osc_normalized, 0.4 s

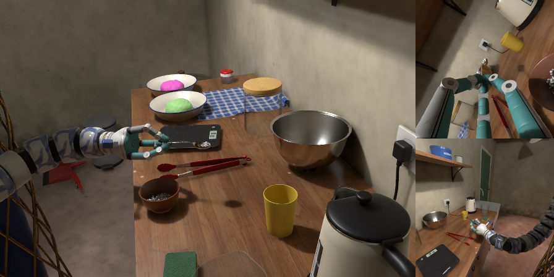R 424 331 148, 95 32 4, 3 6 -100, 0, tips 0 -13 145, 5 0 147, -5 0 147. Camera 1016 -288 594, -53 72 -46, 83 56 -8

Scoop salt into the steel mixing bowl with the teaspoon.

[0.279, 0.349, 0.021, 0.003, -0.007, 0.165, 0.89, 0.000, 0.000, 0.000, 0.000, 0.000, 0.000, 0.000, 0.000, 0.000]
